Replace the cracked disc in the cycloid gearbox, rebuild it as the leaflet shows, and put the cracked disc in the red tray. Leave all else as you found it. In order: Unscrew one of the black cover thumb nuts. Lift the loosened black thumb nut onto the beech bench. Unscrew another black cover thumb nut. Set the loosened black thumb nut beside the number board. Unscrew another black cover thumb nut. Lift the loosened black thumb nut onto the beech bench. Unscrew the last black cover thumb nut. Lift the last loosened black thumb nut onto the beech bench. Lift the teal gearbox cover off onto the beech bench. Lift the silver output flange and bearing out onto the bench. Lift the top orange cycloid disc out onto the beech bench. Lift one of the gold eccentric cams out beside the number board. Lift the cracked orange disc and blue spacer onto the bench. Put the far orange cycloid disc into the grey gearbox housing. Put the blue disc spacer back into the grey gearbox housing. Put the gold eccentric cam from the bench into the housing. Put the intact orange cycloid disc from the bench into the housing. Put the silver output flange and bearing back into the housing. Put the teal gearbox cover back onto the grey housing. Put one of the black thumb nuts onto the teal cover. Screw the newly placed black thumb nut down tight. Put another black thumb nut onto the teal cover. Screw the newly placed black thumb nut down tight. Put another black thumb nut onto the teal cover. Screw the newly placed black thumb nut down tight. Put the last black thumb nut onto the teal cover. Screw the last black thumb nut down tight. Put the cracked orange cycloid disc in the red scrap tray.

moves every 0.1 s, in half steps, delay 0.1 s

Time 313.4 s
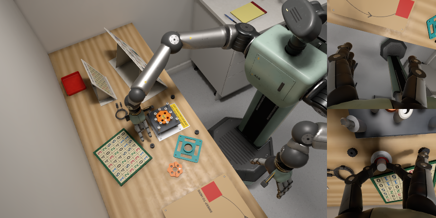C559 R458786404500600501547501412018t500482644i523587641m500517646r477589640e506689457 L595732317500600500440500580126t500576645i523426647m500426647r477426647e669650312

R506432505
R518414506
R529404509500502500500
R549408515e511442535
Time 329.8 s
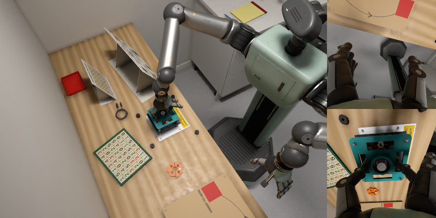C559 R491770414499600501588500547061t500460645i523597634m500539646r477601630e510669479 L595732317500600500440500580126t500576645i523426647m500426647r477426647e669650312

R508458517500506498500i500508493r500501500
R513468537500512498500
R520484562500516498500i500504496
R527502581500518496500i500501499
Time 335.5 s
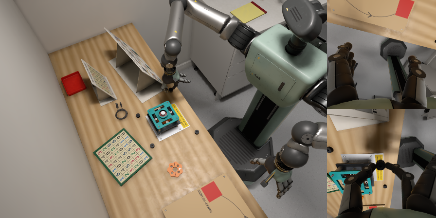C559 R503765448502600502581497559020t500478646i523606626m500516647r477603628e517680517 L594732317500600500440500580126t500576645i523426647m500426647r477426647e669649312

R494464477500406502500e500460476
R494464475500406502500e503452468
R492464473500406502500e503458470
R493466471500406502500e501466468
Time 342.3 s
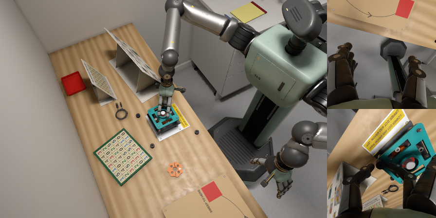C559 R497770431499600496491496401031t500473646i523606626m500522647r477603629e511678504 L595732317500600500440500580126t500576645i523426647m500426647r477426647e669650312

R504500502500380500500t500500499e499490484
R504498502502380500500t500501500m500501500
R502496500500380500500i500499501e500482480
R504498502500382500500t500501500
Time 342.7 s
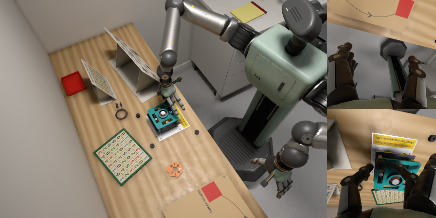C559 R498770431503600497572496430037t500471645i523603629m500526647r477603629e512676502 L595732317500600500440500580126t500576645i523426647m500426647r477426647e669650312

R504498502500380500500
R502498502500380500500e500480474
R500498502500382500500
R502498502500382500500
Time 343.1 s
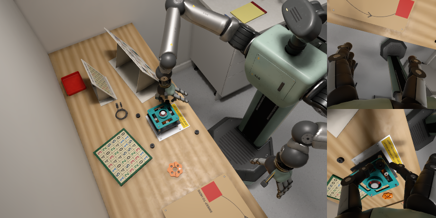C559 R498770432505600501599495511036t500472645i523603629m500526647r477603629e512673499 L595732317500600500440500580126t500576645i523426647m500426647r477426647e669650312

R502498502500380500500e502478476
R502498502500380500500
R502498502500382500500e497500488
R500500502500380502500
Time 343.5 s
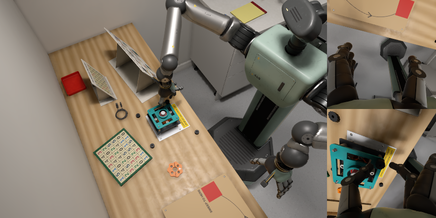C559 R498769432503600505553494585036t500472645i523603629m500526647r477603629e512668495 L595732317500600500440500580126t500576645i523426647m500426647r477426647e669650312

R500500502500380500500
R500498502500380500500
R500498502500382500500e500502504
R500500500500382500500
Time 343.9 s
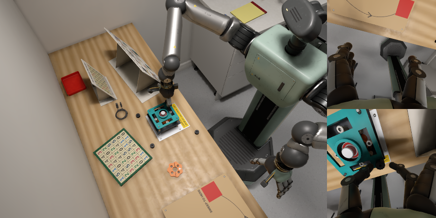C559 R497770432498600506467494594036t500472645i523603629m500526647r477603629e513668494 L595732317500600500440500580126t500576645i523426647m500426647r477426647e669650312

R500502500500382500500
R500502500500380500500e497512510
R502504500500388500500
R502502500500430500500
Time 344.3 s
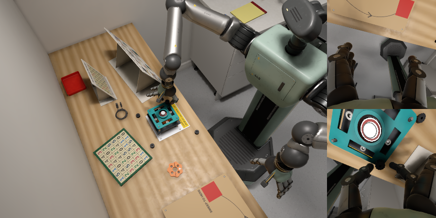C559 R497770432495600503406494534036t500472645i523603629m500526647r477603629e512669497 L595732317500600500440500580126t500576645i523426647m500426647r477426647e669650312

R502500500500476500500
R502498500
hold
Rt500507500i500501499m500490500r500501499
Rm500487500
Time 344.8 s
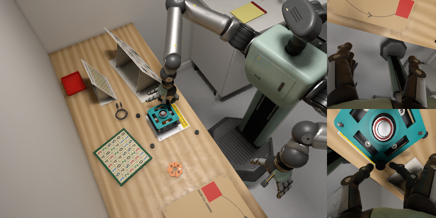C559 R497771432494600502401494515036t500472645i523603629m500526647r477603629e512670498 L595732317500600500440500580126t500576645i523426647m500426647r477426647e669650312

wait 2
Rt500504500m500495499
Rt500505500m500492498
Rt500507499m500490497
Rt500508498m500488496
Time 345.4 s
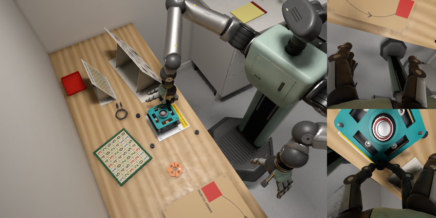C559 R497770432495600502401494515020t500478646i523603629m500515648r477603629e512670498 L595732317500600500440500580126t500576645i523426647m500426647r477426647e669650312

Rt500508497m500486494
Rt500509496m500484493
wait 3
R502498502500548500500
R502498502500598500500
R504498502500616502500
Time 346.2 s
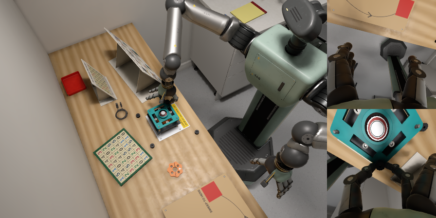C559 R497771432495600503408494538019t500478645i523603629m500514647r477603629e512671497 L595732317500600500440500580126t500576645i523426647m500426647r477426647e669650312

R504498502500620502500e495508491
R504498502498620500500
R504498502500620500500
R504498502500618500500e495508493
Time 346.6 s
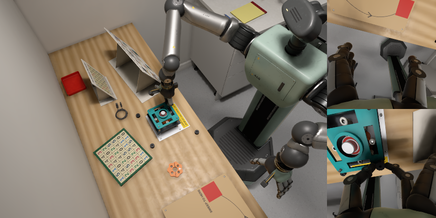C559 R497771432498600505472494596019t500478645i523603629m500514647r477603629e511673496 L595732317500600500440500580126t500576645i523426647m500426647r477426647e669650312

R504498500500620500500
R502498500500620500500
R502498500500618500500
R502498500500620502500e499512508
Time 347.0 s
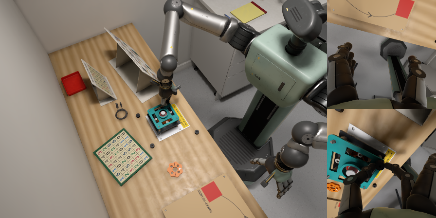C559 R498771432503600505557494582019t500478645i523603629m500514647r477603629e510676497 L595732317500600500440500580126t500576645i523426647m500426647r477426647e669649312

R502498500500620502500
R502498500500620500500
R500498500500618500500e503496508
R500498500500620500500
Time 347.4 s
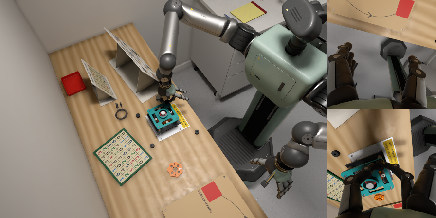C559 R498771432505600501600495508019t500478645i523603629m500514647r477603629e510680500 L595732317500600500440500580126t500576645i523426647m500426647r477426647e669650312

R500498500500622500500t500501500m500498500e503500510
R500498502500620500500t500502500m500497499
R500498502500618502500t500503501m500495499
R500500502500618502500t500505500m500491497e499512510
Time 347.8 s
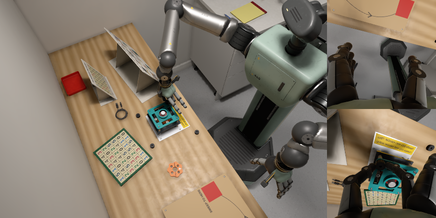C559 R498771431503600497568496427021t500477645i523603629m500516648r477603629e511679502 L595732317500600500440500580126t500576645i523426647m500426647r477426647e669650312

R500498500498620500500t500505500m500489496
R500500500498620500500t500506499m500486495e500504502
R500500502500618500500e502484496
R500498502500620500500
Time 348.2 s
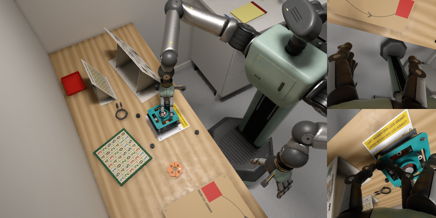C559 R498771431499600495487495401020t500478646i523603629m500515647r477603629e511682504 L595732317500600500440500580126t500576645i523426647m500426647r477426647e669650312

R500500502500620500500t500501499m500497499
R500500504498620500500t500501497m500495498e497502490
R500500504498610500500t500502496m500493497
R500500502500568500500t500504495m500490496
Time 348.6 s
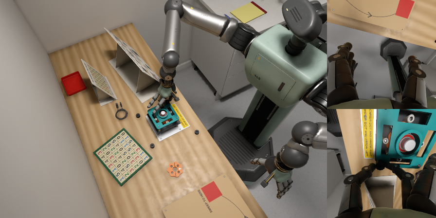C559 R497771431495600498415495448021t500477645i523603629m500516647r477603629e511680503 L595732317500600500440500580126t500576645i523426647m500426647r477426647e669650312

R502498502500526500500t500506496m500488495
Rt500508498m500487496
hold
Rt500502501m500499500
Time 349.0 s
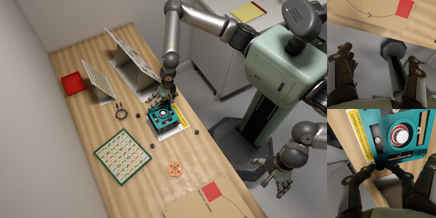C559 R497771431495600499406495467020t500477643i523603629m500514647r477603629e510681502 L594732317500600500440500580126t500576645i523426647m500426647r477426647e669650312

Rt500501500i500501500r500501500
R502498502500492500500t500500499i500501500m500500499r500501500
R502496500500450500500t500499499m500500499
R502494500502406500500m500500499e502492502
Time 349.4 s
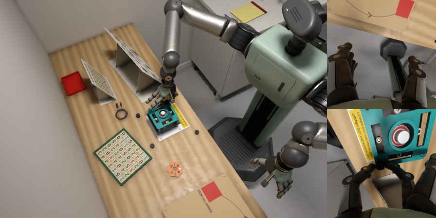C559 R497771431495600498409495460022t500476644i523603628m500516647r477603629e510681503 L595732317500600500440500580126t500576645i523426647m500426647r477426647e669650312

R502494500500386500500t500498499i500499501m500500499r500499501
R504494498500382500500t500497500m500502500
R506496501500380500500t500495501m500507500e502492498
R504496500500382500500t500495501m500511499
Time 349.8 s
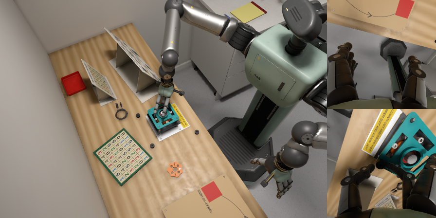C559 R497770431498600496469495405026t500474643i523603629m500518647r477603629e511680504 L595732317500600500440500580126t500576645i523426647m500426647r477426647e669649312

R504496500500382500500t500496501m500508500
R504498500500382500500t500498501m500504500e499490486
R504500502500382500500t500500501
R502498502500380500500t500501501e500482482
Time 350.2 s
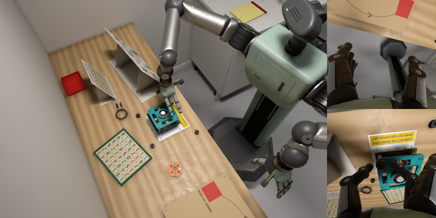C559 R498770431503600496554495416038t500470644i523603629m500526646r477603629e511678503 L595732317500600500440500580126t500576645i523426647m500426647r477426647e669650312

R504498502500382500500t500502500
R502496500500382502500
R502498502500382500500e500480478
R502498502500380500500t500501500
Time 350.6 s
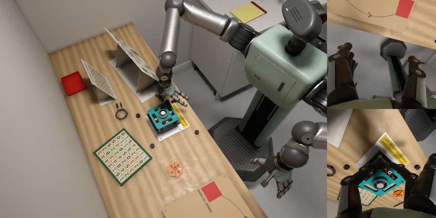C559 R498770432505600500599495488037t500472645i523603629m500526646r477603629e511675500 L595732317500600500440500580126t500576645i523426647m500426647r477426647e669650312

R502498502500378500500
R504500502500380500500e502480480
R502498502500380502500
R500498502500382502500
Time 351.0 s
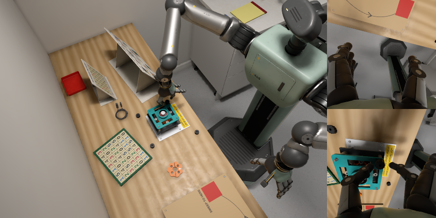C559 R498770432504600504571495570036t500472645i523603629m500526646r477603629e512671496 L595732317500600500440500580126t500576645i523426647m500426647r477426647e669650312

R500498504502380500500
R500498502500382500500e499500494
R500498500500382500500
R500500502500382500500
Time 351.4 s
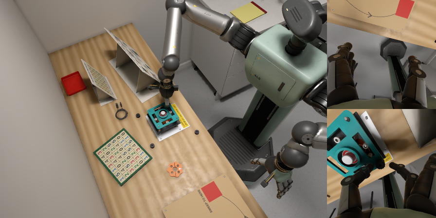C559 R497770432499600506490494599036t500472645i523603629m500526646r477603629e512669495 L595732317500600500440500580126t500576645i523426647m500426647r477426647e669650312

R500500500500382500500e500504504
R500502500500380500500
R502502500500382500500
R500502500500388500500
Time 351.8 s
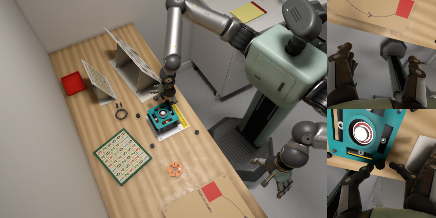C559 R497770432495600504417494555036t500472645i523603629m500526646r477603629e512669496 L595732317500600500440500580126t500576645i523426647m500426647r477426647e669650312

R502502500500428500500
R502500500500474500500
hold
hold
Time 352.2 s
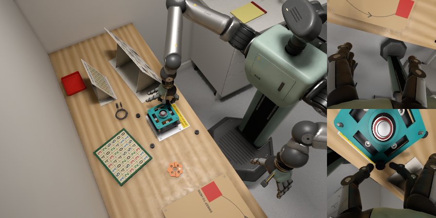C559 R497771432494600502401494515036t500472645i523603629m500526646r477603629e513669497 L595732317500600500440500580126t500576645i523426647m500426647r477426647e669650312

Rt500506500i500501499m500490500r500501499
Rm500488500
Rt500506500m500488500
hold
Rt500504500m500495500
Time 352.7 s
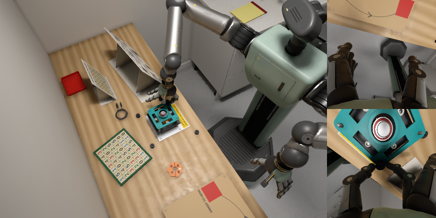C559 R497771432494600502401494515022t500477645i523603629m500516647r477602629e513669497 L595732317500600500440500580126t500576645i523426647m500426647r477426647e669650312

Rt500506500m500493499
Rt500507500m500491498
R502500502t500508499m500489497
Rt500509498m500487495
Rt500509496m500485493
Rt500510495
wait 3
R502498502500550500500
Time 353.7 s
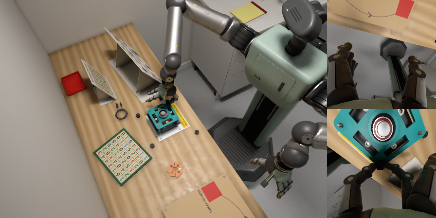C559 R497771432494600502401494515019t500478645i523603629m500515647r477602629e513669497 L595732317500600500440500580126t500576645i523426647m500426647r477426647e669650312

R504498502500600500500
R504498502500620500500e493508487
R504500502500618500500
R504498502500616502500
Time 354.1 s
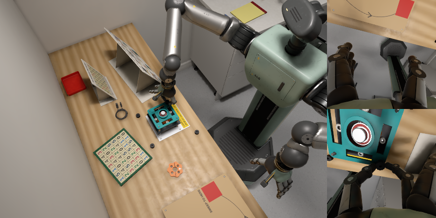C559 R497771432496600505434494575019t500478645i523603629m500515647r477602629e512671496 L594732317500600500440500580126t500576645i523426647m500426647r477426647e669650312

R504498502500618502500e494510495
R504498502500620500500
R504498502500618500500
R504498500500620500500e496514504
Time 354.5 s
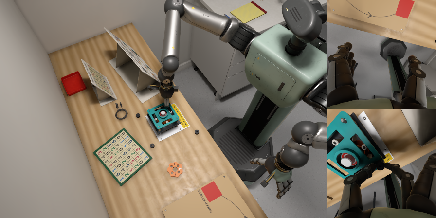C559 R498771432500600506516494599019t500478645i523603629m500515647r477602629e511673496 L595732317500600500440500580126t500576645i523426647m500426647r477426647e669650312

R504498500500622500500
R504498500500618502500
R502498500500620502500e499512512
R502498500498618500500
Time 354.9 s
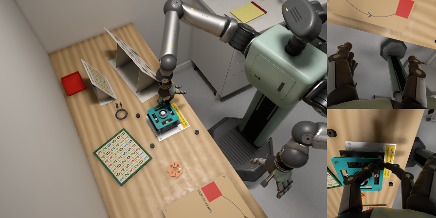C559 R498771432504600504587495549019t500478645i523603629m500515647r477602629e510677498 L595732317500600500440500580126t500576645i523426647m500426647r477426647e669650312

R502498500498618500500
R500498500500620500500e499514510
R500498500500618500500
R500498500500620500500
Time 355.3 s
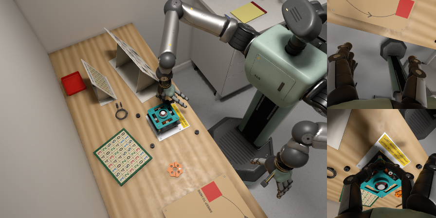C559 R498771431504600499593496463019t500478645i523603629m500515647r477602629e510680501 L595732317500600500440500580126t500576645i523426647m500426647r477426647e669650312

R500498500500618500500e501502508
R500498500500620500500e504490504
R500498500500620502500e504490504
R500498502500620502500
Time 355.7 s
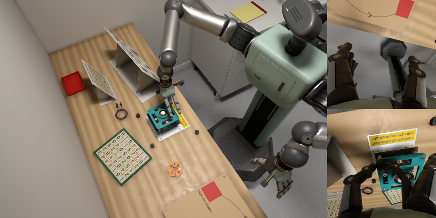C559 R498771431501600496530496405019t500478645i523603629m500515647r477602629e511681503 L595732317500600500440500580126t500576645i523426647m500426647r477426647e669649312

R500498502498620500500
R500498502498620500500e498500496
R500498502500618500500e499482488
R500498502500620500500
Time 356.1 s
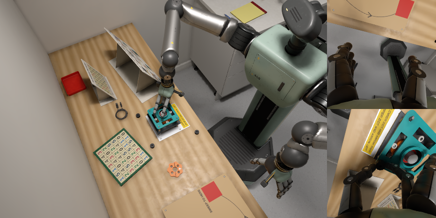C559 R497771431496600496444495417019t500478645i523603629m500515647r477602629e511681504 L594732317500600500440500580126t500576645i523426647m500426647r477426647e669650312

R500498502500610500500e497494490
R500498502500570500500
R502498502
hold
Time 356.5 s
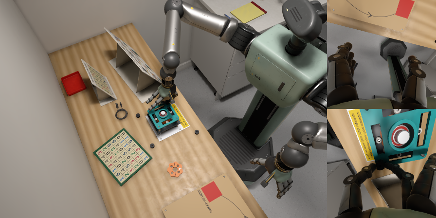C559 R497771431495600499406495467019t500478645i523603629m500515647r477602629e510679502 L595732317500600500440500580126t500576645i523426647m500426647r477426647e669650312

hold
Rt500501500m500499500r500501499
R502498502500492500500t500499500i500501500m500499500r500501500
R502496502500452500500i500501500m500501500r500501500
R502494500500406500500e503496506
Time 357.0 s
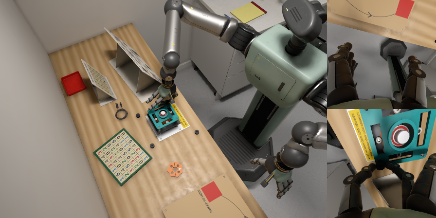C559 R497771431495600499407495464021t500477645i523603629m500516647r477602629e510679502 L595732317500600500440500580126t500576645i523426647m500426647r477426647e669650312

R502494498500386500500t500499500m500501500
R504494498500380500500i500499501r500499501e504490504
R504496500500380500500t500495500m500504500
R504496500500378500500t500493500m500510499
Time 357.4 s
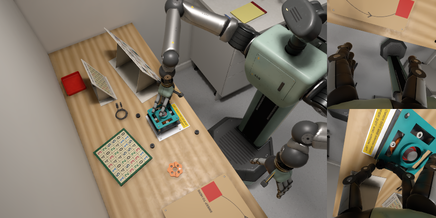C559 R497770431497600496457495410024t500476645i523603629m500517647r477602629e511678504 L595732317500600500440500580126t500576645i523426647m500426647r477426647e669650312

R504498500500382500500t500495500m500509499e501490492
R504498500500382500500
R504498502500380500500t500501500m500502500
R504500502502382500500e498484482
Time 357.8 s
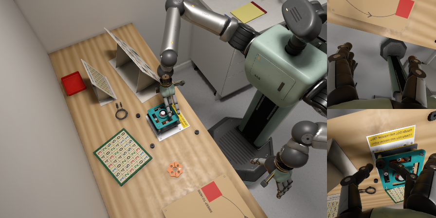C559 R498770431502600496545495411037t500471645i523603629m500526646r477602630e512677503 L595732317500600500440500580126t500576645i523426647m500426647r477426647e669650312

R502500502500382500500
R502498502500380500500e500480478
R504498502500380500500
R502498502500380502500r500500499
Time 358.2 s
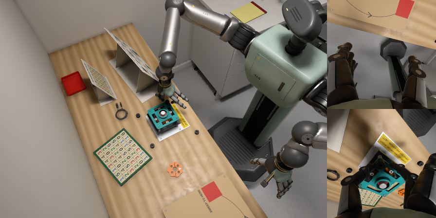C559 R498770432505600499597495478037t500472645i523603629m500526647r477602630e512673500 L595732317500600500440500580126t500576645i523426647m500426647r477426647e669650312

R502498502500382500500e502480478
R502498502500380500500r500501499
R502498502500380502500r500504496e499492486
R502498502500380502500r500504496
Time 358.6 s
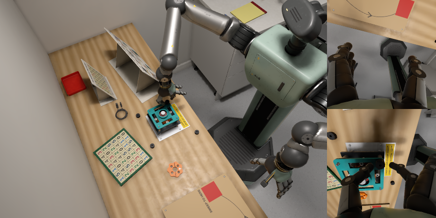C559 R498770432504600504578495562037t500472645i523603629m500526647r477599632e512669496 L595732317500600500440500580126t500576645i523426647m500426647r477426647e669650312

R500498502500382500500
R500498502500382500500r500504497
R500498502500380500500e498504498
R500500502500380500500r500503497
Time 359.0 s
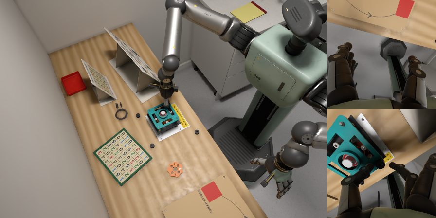C559 R498770432500600506502494600037t500472645i523603629m500526647r477600631e512668495 L595732317500600500440500580126t500576645i523426647m500426647r477426647e669650312

R500502500500382500500r500501499
R500502500500380502500e499506506
R500502500500380500500e497514510
R500504500500388500500
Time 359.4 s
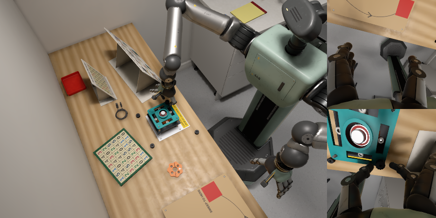C559 R497770432495600504423494564037t500472645i523603629m500526647r477603629e512669496 L595732317500600500440500580126t500576645i523426647m500426647r477426647e669650312

R502502500500428500500
hold
hold
hold
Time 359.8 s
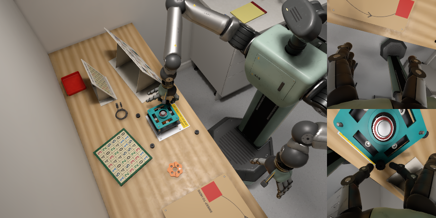C559 R497771432494600501401494515037t500472645i523603629m500526647r477603629e512670498 L595732317500600500440500580126t500576645i523426647m500426647r477426647e669650312

Rt500507500i500501499m500488500r500500499
hold
Rm500489500r500501499
Rm500494500
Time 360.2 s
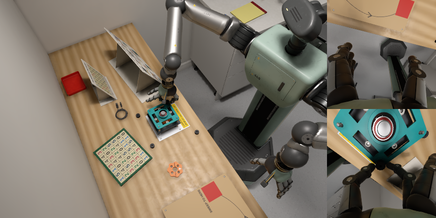C559 R497771432494600501401494516023t500477645i523603629m500517647r477602628e512670498 L595732317500600500440500580126t500576645i523426647m500426647r477426647e669650312

Rt500503500m500494499
Rt500504499m500491498
Rt500505499m500488497
Rt500506499m500486496
Rt500507498m500485494
Rt500509497m500483493
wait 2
R502498500500548500500
R502498502500598500500
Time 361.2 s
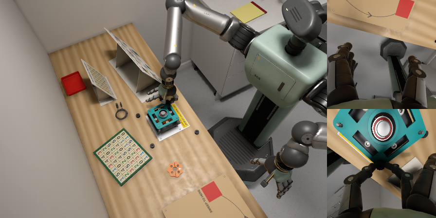C559 R497771432494600501401494516019t500478645i523602629m500514648r477604628e512670498 L594732317500600500440500580126t500576645i523426647m500426647r477426647e669650312

R502500502500618500500t500501500m500498499
R502500500500620502500t500502499m500497498e493506485
R502498500500620502500t500504499m500496497
R502498502500620500500t500506498m500493496
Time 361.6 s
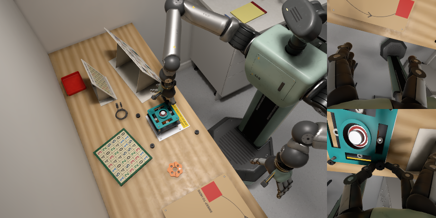C559 R497771432496600505442494581021t500477645i523602629m500515648r477604628e511672496 L595732317500600500440500580126t500576645i523426647m500426647r477426647e669650312

R502500502498622500500t500507497m500491495e496512498
R502498500500620500500t500508497m500489495
R502498500500620500500
R502498500500618502500
